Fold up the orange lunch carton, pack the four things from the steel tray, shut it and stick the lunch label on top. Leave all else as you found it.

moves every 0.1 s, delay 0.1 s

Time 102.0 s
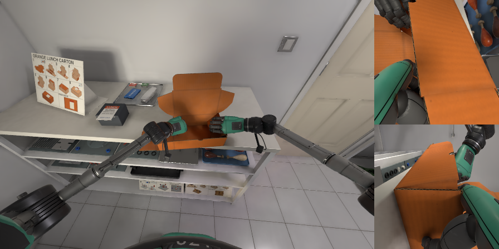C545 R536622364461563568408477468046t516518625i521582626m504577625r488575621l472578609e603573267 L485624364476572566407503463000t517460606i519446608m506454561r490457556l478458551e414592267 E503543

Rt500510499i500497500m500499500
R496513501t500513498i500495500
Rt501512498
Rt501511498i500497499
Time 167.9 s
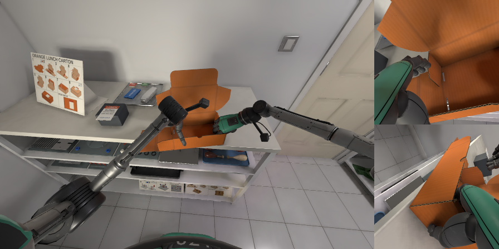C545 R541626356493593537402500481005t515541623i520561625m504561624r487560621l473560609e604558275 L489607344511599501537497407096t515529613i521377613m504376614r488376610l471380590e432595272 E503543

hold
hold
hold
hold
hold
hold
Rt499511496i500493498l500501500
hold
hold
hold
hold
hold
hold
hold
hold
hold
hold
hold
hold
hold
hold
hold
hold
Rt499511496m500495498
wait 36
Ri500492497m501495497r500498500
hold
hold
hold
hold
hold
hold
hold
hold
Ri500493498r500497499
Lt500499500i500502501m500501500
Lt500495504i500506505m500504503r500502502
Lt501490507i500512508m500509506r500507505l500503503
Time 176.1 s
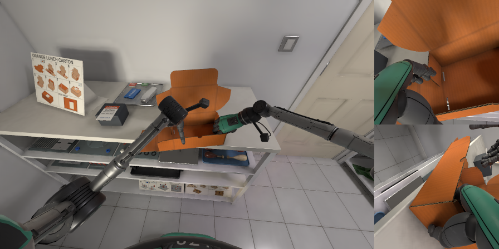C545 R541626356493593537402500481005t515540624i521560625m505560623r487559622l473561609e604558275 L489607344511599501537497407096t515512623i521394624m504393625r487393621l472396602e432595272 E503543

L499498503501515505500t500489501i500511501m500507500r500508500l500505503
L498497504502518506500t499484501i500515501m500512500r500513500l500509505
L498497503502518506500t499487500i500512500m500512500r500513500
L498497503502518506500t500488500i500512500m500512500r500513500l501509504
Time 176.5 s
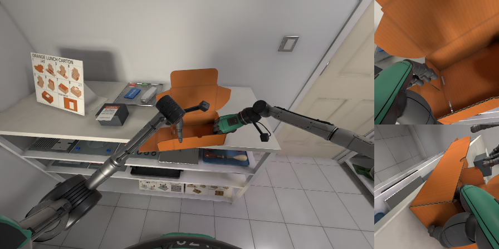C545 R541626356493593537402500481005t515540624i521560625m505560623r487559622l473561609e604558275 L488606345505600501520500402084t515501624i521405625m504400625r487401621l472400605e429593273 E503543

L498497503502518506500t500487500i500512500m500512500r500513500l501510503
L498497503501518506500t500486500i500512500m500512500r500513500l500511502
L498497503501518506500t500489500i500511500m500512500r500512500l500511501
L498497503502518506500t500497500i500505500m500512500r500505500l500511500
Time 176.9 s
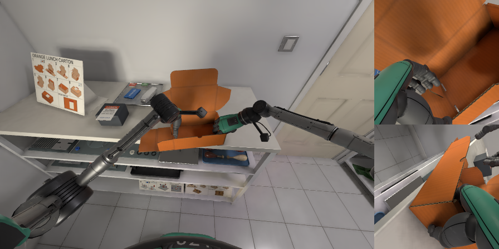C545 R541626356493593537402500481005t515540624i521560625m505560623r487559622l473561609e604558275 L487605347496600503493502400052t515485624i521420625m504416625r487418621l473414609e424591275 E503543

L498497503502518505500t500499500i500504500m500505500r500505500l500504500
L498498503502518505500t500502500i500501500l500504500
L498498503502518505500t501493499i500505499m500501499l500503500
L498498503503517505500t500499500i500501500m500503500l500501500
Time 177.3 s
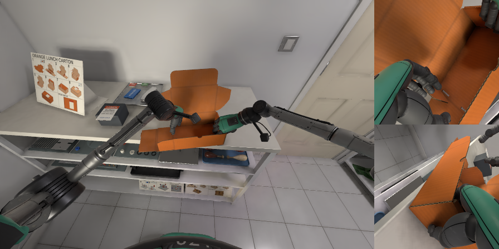C545 R541626356493593537402500481005t515540624i521560625m505560623r487559622l473561609e604558275 L486604348488599507467503406041t515481624i521427625m504425625r487426621l472422610e419588276 E503543

Rm500496499r501496499 L497499503503517505500t500495500i500503500m500502500l500501500
L497500502503518505500t501486497i500507499m500505499
L497500502503518505500t500501500i500499500m500501500
L497500503504518504500e486491500
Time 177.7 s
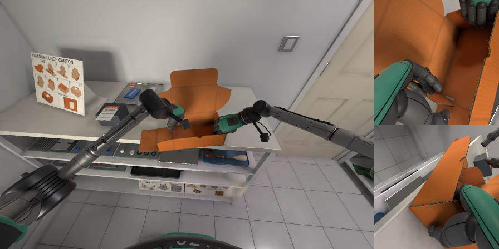C545 R541626356493593537402500481005t515540624i521560625m504560624r487558622l473561609e604558275 L485604350483597516440503420025t516471623i521433625m504429625r487427621l472425610e413584276 E503543

L496500503504518504500
L496501503505518504500
L496502502505518503500t500501500
L496503502505518503500
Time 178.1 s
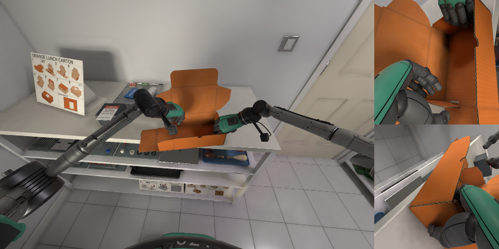C545 R541626356493593537402500481005t515540624i521560625m504560624r488558622l473561609e604558275 L484603352482595526423503436036t515479624i521428625m504428625r487427621l472425610e409581276 E503543

L496503502505518503500
L496504503505518503500
L495504503505518502500
L495505504505518502500
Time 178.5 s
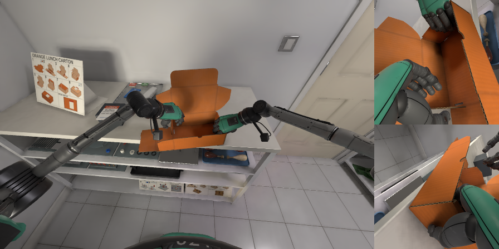C545 R541626356493593537402500481005t515540624i521560625m504560624r488558622l473561609e604558275 L482605353486591539407502463036t515479624i521428625m504428625r487427621l472425610e403578274 E503543

L494509506505517503500
L495518511504513502500
L496528516503509501500
L497529516
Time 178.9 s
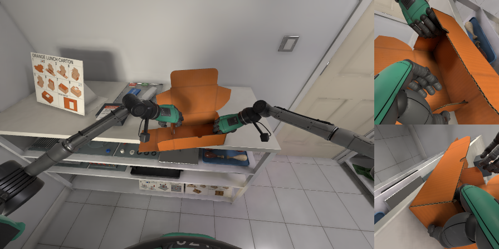C545 R541626356493593537402500481005t515540624i521560625m504560624r488558622l473561609e604558275 L480609357492588546402500482036t515479624i521428625m504428625r487427621l472425610e402577274 E503543

L498523513
L500513506
L500504501
hold
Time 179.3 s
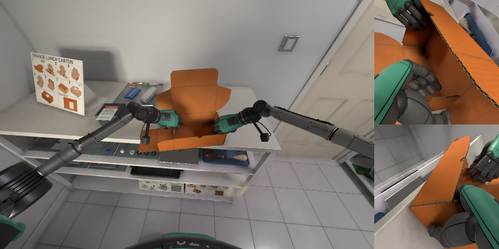C545 R541626356493593537402500481005t515540624i521560625m504560624r488558622l473561609e604558275 L479619362494588548401500486036t515479624i521428625m504428625r487427621l472425610e405579274 E503543

Lt500498500i500502500m500503500r500502500l500502500
Lt500496500i500504500m500505500r500505500l500504500
L500500500t500496500i500504500
Lt500496500i500504500m500505500r500504500l500504500
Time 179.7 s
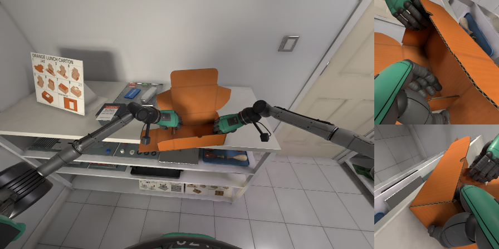C545 R541626356493593537402500481005t515540624i521560625m504560624r488558622l473561609e604558275 L479619362493588548401500486032t515477624i521430625m504431625r487429621l472427610e405579274 E503543

Lt500497500i500504500m500505500r500504500l500505500
Lt500497500i500504500m500505500r500504500l500505500
Lt500497500i500505500m500505500r500504500l500505500
Lt500496500i500505500m500505500r500504500l500506500
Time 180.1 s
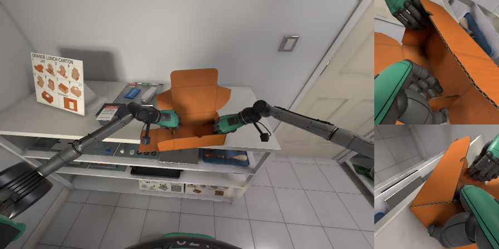C545 R541626356493593537402500481005t515540624i521560625m504560624r488558622l473561609e604558275 L479619362493588548401500486021t515473624i521436625m504438625r487435621l472433610e405579274 E503543

Lt500496500i500505500m500505500r500504500l500506500
Lt500496500i500505500m500505500r500504500l500506500
Rt500512496m500495498r501496498 Lt499496500i500505500m500505500r500504500l500506500
Lt499496500i500505500m500505500r500504500l501506500
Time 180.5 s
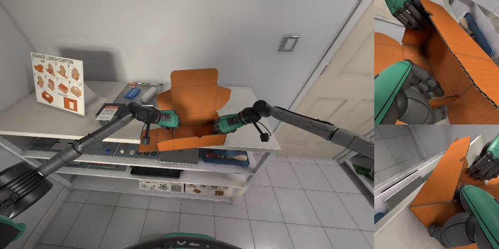C545 R541626356493593537402500481005t515540624i521560625m504560624r488558622l473561609e604558275 L479619362493588548401500486011t516468624i521442625m504444625r487440621l472440610e405579274 E503543

Lt500496500i500505500m500505500r500505500l501506500
Lt500496500i500505500r500505500
Lt501495499i500503499m500502499r500506500l500502499
Lt502482493i500508496m500504497r500507500l500502499
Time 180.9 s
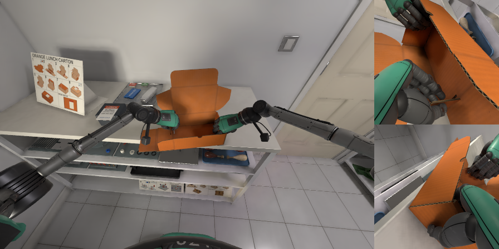C545 R541626356493593537402500481005t515540624i521560625m504559624r488558622l473561609e604558275 L479619362494588548401500486004t515466625i521447626m504448626r487445621l472446610e405579274 E503543

Lt504471486i499513493m501508495r501504498l501503499
Lt504469485i499513493m501509495r501506497l501502499
Li499514494m501510495r501507497l501502499
Li499515493r501506498
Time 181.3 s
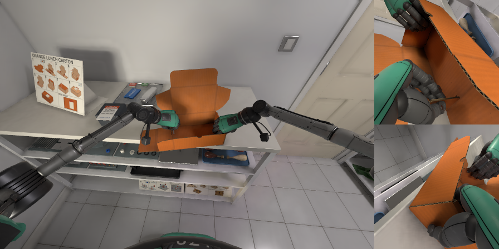C545 R541626356493593537402500481004t515540624i521560625m504560624r488559622l473561609e604558275 L479619362494588548401500487000t515462623i520450624m504448625r487447622l472447609e405579274 E503543

hold
R501500499 Lr501506497
hold
L499500500501499500500
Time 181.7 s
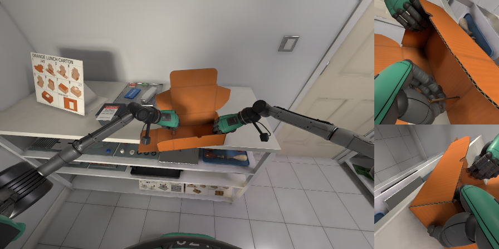C545 R541626356493593537402500481004t515540624i521560625m504560624r488559622l473561609e604558275 L480619362494588548401500487000t516462623i522450624m504448625r487447622l472447609e405579274 E503543

L499503499504499501500
L499506497507499501500
L498509495509500501500
R501500500 L499510495509500501500
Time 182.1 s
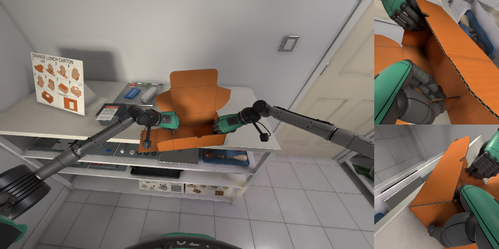C545 R541626356493593537402500481004t515540624i521560625m504560624r488559622l473561609e604558275 L480620361493583556401500487000t515462623i522451624m504448625r487447622l472448609e403581272 E503543

L499508497
hold
L498504500500499500500
hold
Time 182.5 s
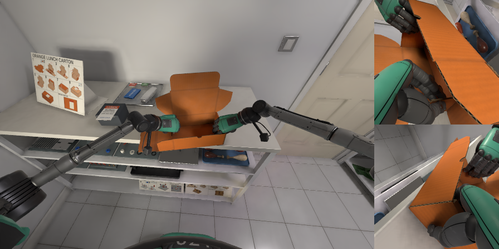C545 R541626356493593537402500481004t515540624i521560625m504560624r488559622l473561609e604558275 L480621360492580560401500487000t515462623i522451624m504449625r487447622l472448609e403581270 E503543

hold
R501502500
R501504500 Lt503471486r502507497l501500500
R501504500
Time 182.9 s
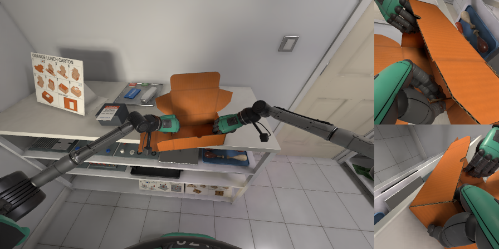C545 R541627356493593537402500481004t515540624i521560625m504560624r488558622l473561609e604558275 L480621360492580560401500487000t515462623i522451624m504448625r487447622l472448609e403581270 E503543

R501504500
hold
hold
R501506500
R501509500
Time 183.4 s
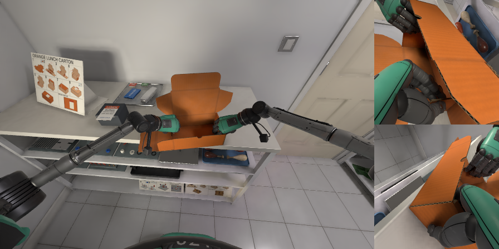C545 R541627356492592537402500481004t515540624i521560625m504559624r488558621l473561609e604559275 L480621361492580560401500487000t515462623i522451624m504448625r488447622l473447609e403581270 E503543

R501511500i499492497r500497499
R501513500
hold
hold
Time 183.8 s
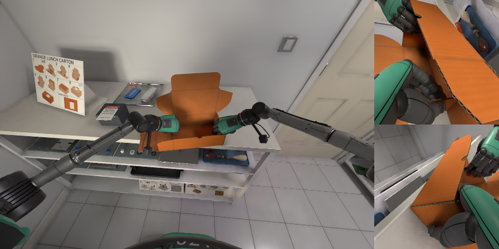C545 R541628357492592538402499481004t514540624i520559624m504559623r488558621l473561609e604560276 L480621361492580560401500487000t515462623i522451624m504448625r488447622l473447609e403582270 E503543

Rt502512496i500494498
hold
Rt503516494i500492498m500495498 Lt502478491i498511495m500507496r501506497l501500500
R501507500t504522490i500489496m500494497r500496499 Lt501492498i499504499m500503499r500502499
R501504500t504523490i499488496 L499501500t500501500i500499500m500499500r500499500l500499500
R501504500t504523490m501493497r500496498 L500487492t500501500l500499500
R501504500 L503471483t500501500i501498500m500498500r500498500l500498500
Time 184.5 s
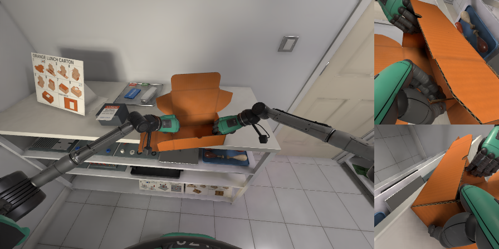C545 R541628356492592538402500481004t514540624i520559624m504559623r487558622l473561609e604559275 L480621360492580559401500487001t515464624i522450625m504447626r488446622l473446609e402581269 E503543

L513463482499501499500t500501500i500498500m500497500r500497500l500497500
L524466486497502497500t500505500i500492500m500493500r500493500l500494500
L535475495496503496500t500510500i500486501m500488500r500492499l500490500
L542485503495504495500t500515500i500481501m500485500r500489499l499484501
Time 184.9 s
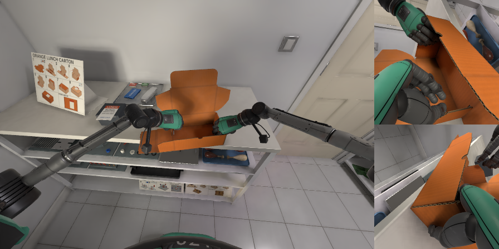C545 R541628356492592538402500481004t514540624i520559624m505559623r487558621l473561609e604559275 L485608354494581558401502488006t515466624i522447624m504444625r488442622l473443609e402579271 E503543

L544492510494504494500t500517500i499481501m500484500r500486500l500484501
L544495513495504493500t500516500i499483500m500483500r500483501l500485500
L543499517496504493500t500509500r500486500l501489499
L541502521497503493500l500491499
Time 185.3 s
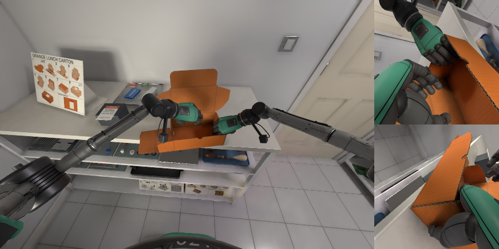C545 R541628356492592538402500481004t514540624i520559624m505559623r487558621l473561609e604559275 L506604357506586551401511494050t515487624i521421625m504422625r488423622l472422610e418581282 E503543

L539503522498503494500
L536504521498503494500r500499500
L529503518499503495500
L520502513500502496500
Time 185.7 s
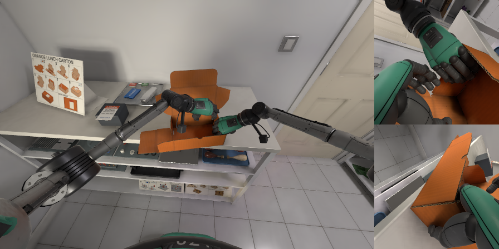C545 R541628356492592538402500481004t514540624i520559624m505559623r487558621l473561609e604559275 L521605365515587547402518497055t515489624i521418625m504418625r488418621l472416609e430580287 E503543

L510501507
Rt505523490r501496499
hold
hold
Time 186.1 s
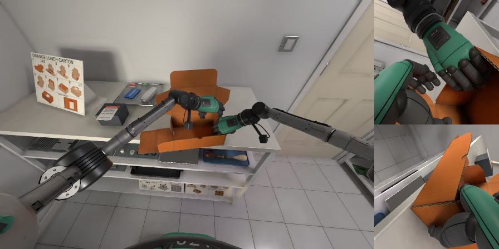C545 R541628356492592538402500481004t514540624i520559624m505559623r487558621l473561609e604559275 L526605368519586547402522499056t515489624i521418625m504418625r488418621l472415609e436579289 E503543

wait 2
L501501501
hold
L500501501
hold
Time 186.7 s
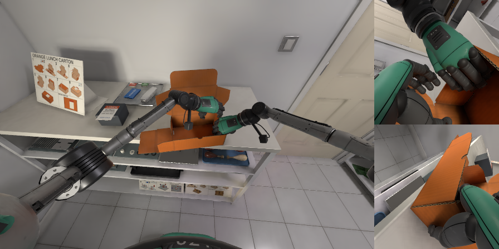C545 R541628356492592538402500481004t514540624i520559624m505559623r488558621l473561609e604559275 L526606369519586547402522499056t515489624i521418625m504418625r488418621l472415609e436579289 E503543

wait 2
Rt505519492i501490496m500494497 L500505502
Rt505515494i501492497m500495498r500497499 L500510503
Rt504513495i500493498m500496498 L501511502
Rt504512496i500494498 L501507501
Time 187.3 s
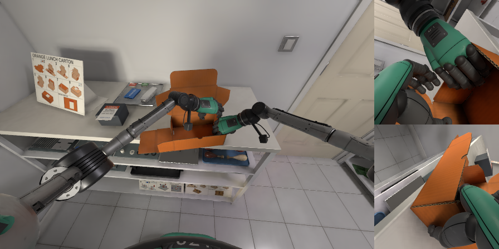C545 R541628356492592538402500481004t515540624i521559624m505559623r488558621l473561609e604559275 L526608369519586547402522499056t515489624i521418625m504418625r488418621l472415609e437580289 E503543

Rt503511497i500495499m500497499r500498499l500501500 L500506501
Rt503510497 L500506501
L500506500
Ri499496499 L501506500
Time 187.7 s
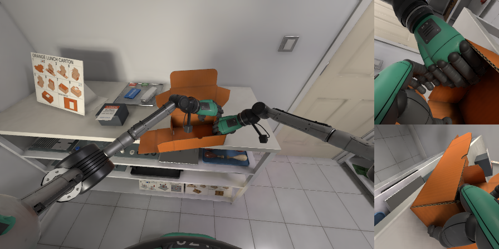C545 R541628356492592538402500481005t515540624i521560625m505559623r487559621l473562609e604559275 L526611370519586547402522499055t515489624i521419625m504418625r488418621l472415609e437581288 E503543

Rt503510497m500497499r500498499
Rt503509497l500501500
Rm500498499r500499500
hold
L501502500i501499501
L501495502i501498501
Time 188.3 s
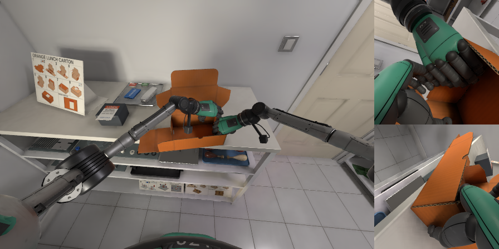C545 R541628356492592538402500481005t515540624i520560625m505560623r487559621l473563609e604559275 L526612370519586547403522499055t515489624i520419625m504418625r488418621l472415609e437581288 E503543

L502489503
L505490504i501498500
L506496503
L504503502i500500499
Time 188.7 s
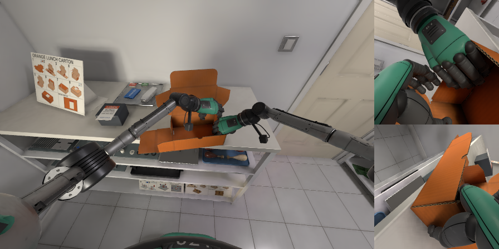C545 R541628356492592538402500481005t515540624i520560625m505560623r487559622l473563609e604559275 L527608371519586547402522499056t515489624i522417626m504418625r488418621l472415609e439579290 E503543

L501506501i499501499
L500507500i499501500
L500507500
L500508500
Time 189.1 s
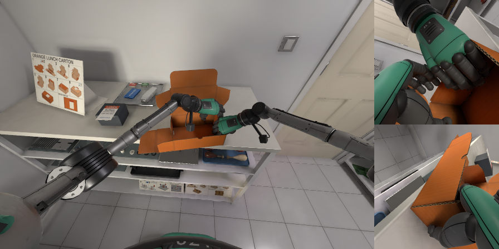C545 R541628356492592538402500481005t515540624i520560625m505560623r487559622l473563609e604559275 L528610371519586547402522499056t515489624i521418625m504418625r488418621l472415609e439580289 E503543

L499510500
L499509501i501502500
Li502502500
Li502503500
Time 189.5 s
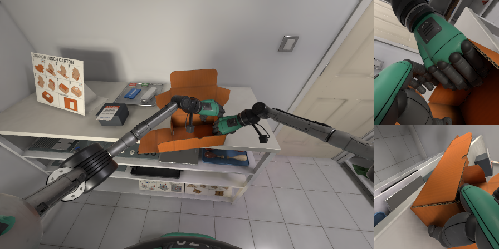C545 R541628357492592538402500481005t515540624i520560625m505560623r487559622l473563609e604559275 L528611371520586548403523499057t515489624i519416625m504418625r488418621l472415609e439581289 E503543

Rr501498499l500501500 Li503504501
L498505500t500497500i502501501m500503500r500503500l500504500
Rm500498500 L489493495499499503500t500495501m500505500r500505500l500506500
L478481488498498505500t500495500i501500500m500505500r500505500l500506500
L467480481499497506500t500496500i500499500m500505500r500505500l500506500
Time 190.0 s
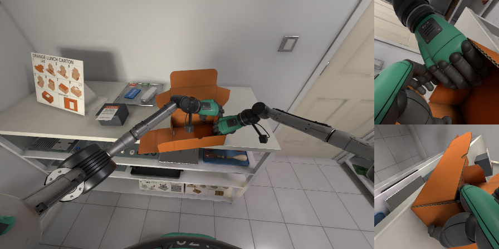C545 R541628356492592538402500481005t515540624i520560625m505560623r488559621l473564609e604559275 L526610370519586547403522498054t515486624i521415626m504420625r488420621l472419609e437581289 E503543

L460487477499496506500t500496500m500505500r500505500
L457495475499496507500t500496500m500504500
L457496477498496507500t500496500
L455499483498496507500t501493499i500505500m500502500r500499500l500499500
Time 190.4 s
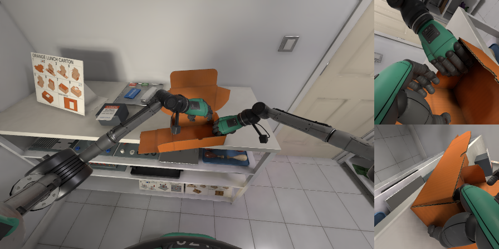C545 R541628356492592538402500481005t515540624i520560625m505560624r488559621l473564609e604559275 L508604359507588547401512492045t515480624i521414626m504427625r488427621l472425609e418581282 E503543

L452502490498496506500t500499500i500501500m500501500r500501500l501500500
L451506495498497506500i500506500
L453511500499497506500i500510500r500501500l500501500
L466523508499498505500i500511500
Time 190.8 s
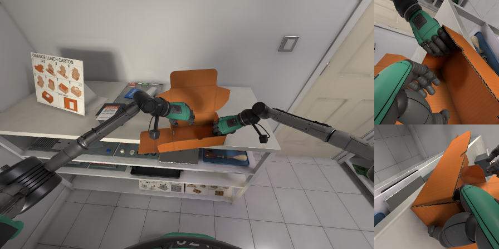C545 R541628356492592538402500481005t515540624i520560625m505560624r488559621l473564609e604559275 L490605355499589546401505487040t515478624i521417626m504428625r488427621l473425609e407579277 E503543

L480532514t501488498i500503499m500503499
L491531515t500501500i500503500m500499500
L497524512t500502500m500499500
Rt504509497r500499500l499501500 L499513507
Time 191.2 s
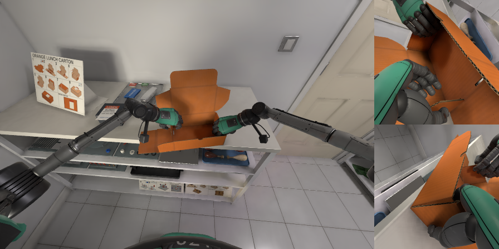C545 R541628356492592538402500481005t515540624i520560625m505560624r488559621l473564609e604559275 L479616359494589545401501486030t516473624i521426625m504429625r488427621l472425609e404579274 E503543

L500504502
hold
Lt500498500i500504500m500503500r500502500l500503500
Lt500496500i500506500m500505500r500505500l500506500
